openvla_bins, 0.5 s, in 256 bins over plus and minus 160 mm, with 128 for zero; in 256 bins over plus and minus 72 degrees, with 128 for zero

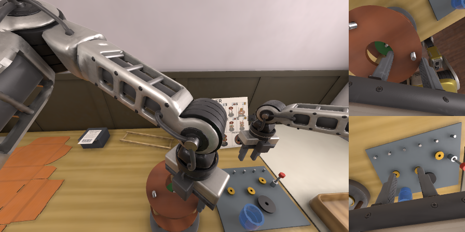R 290 163 462, 0 84 54, 100 -2 4, 40. L 37 187 274, 0 84 54, 74 37 -57, 50. Base. Camera 550, 0 -84 -54

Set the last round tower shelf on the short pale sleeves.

128 128 128 128 128 128 93 128 128 128 128 128 128 150 128 128 128
